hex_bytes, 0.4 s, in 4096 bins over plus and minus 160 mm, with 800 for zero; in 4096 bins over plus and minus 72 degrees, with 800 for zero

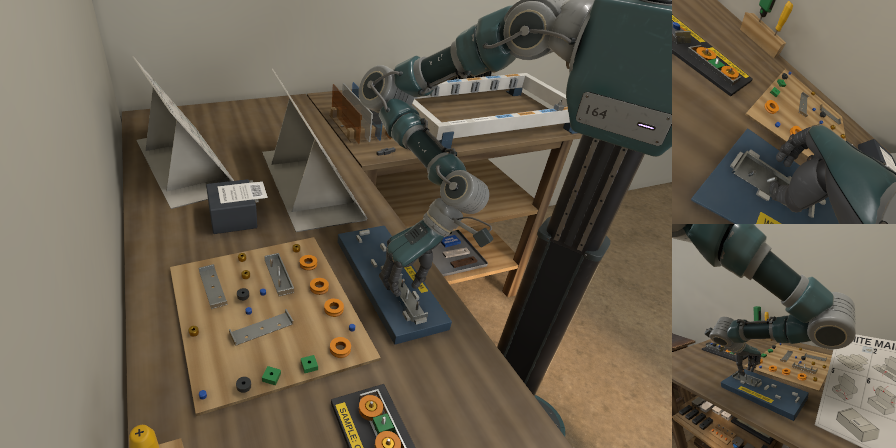R 169 685 707, 1 100 0, -94 1 -34, 28, tips 15 25 124, 23 68 125, 6 68 126, -10 41 64, -22 40 58. Base. Camera 754, 3 60 80, 100 -4 0

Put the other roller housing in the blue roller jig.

72393C7367FC7F95C7B7F80D8058008008008008008008008007F38128047F3811800800800
